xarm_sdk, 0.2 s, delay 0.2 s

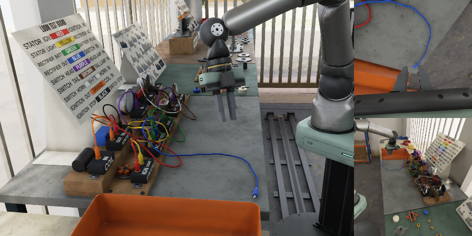R 581 -26 158, 14 33 -93, -93 38 0, 20. Base. Camera 1241 560 527, -59 -71 -39, -75 65 -5
arm.set_servo_cartesian([580.9, -26.5, 158.2, -179.9, 20.9, -112.1])
arm.set_gripper_position(156)
base.move(0.0, 0.0, 0.0)

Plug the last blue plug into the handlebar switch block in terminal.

arm.set_servo_cartesian([579.6, 26.7, 130.5, -180.2, 31.7, -125.9])
base.move(-0.1, -0.1, 0.0)
